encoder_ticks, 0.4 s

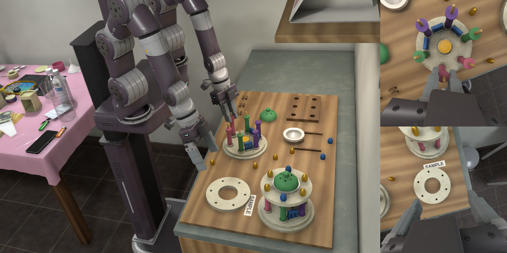R joints 22 -1 29 133 1 -5 -20, 348 -306 197, 37 -15 -92, -7 -99 13, 94. L joints -33 3 52 107 -7 2 7, 342 9 125, 23 -14 -96, -54 -84 0, 21. Torso joints 804. Base. Camera 673 -1109 944, -34 74 -58, 94 31 -14
2298,2038,2383,3566,2054,1986,1820,94,1676,2084,2640,3270,1968,2067,2130,21,804,0,0,2048

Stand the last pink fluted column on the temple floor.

2298,2037,2383,3567,2054,1986,1820,94,1677,2091,2656,3253,1963,2062,2134,17,804,0,0,2048
